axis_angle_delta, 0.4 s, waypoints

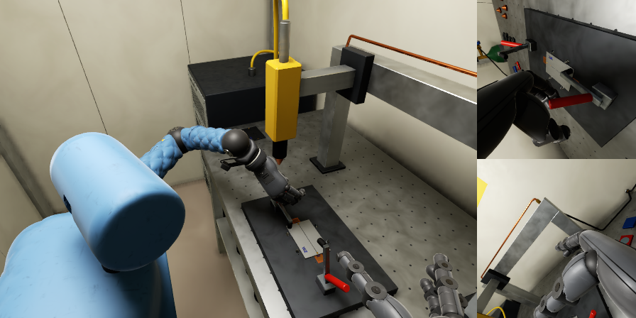R 474 -186 319, 38 92 -5, 92 -38 -12, 96, tips 17 -13 122, 29 106 124, 6 107 125, -18 107 121. L 551 216 97, 77 24 -59, -1 93 37, 40, tips 17 -18 123, 26 -75 124, 6 -75 125, -15 -76 121. Camera 233 -327 645, 24 78 -58, 94 -33 -5

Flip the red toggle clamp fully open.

left position: 0.2 2.0 0.5; rotation: -1.00 -0.02 -0.01 7.7; gripper: 4.0; thumb: 0.0 0.0 0.0; index: 0.0 0.0 0.0; middle: 0.0 0.0 0.0; ring: 0.0 0.0 0.0
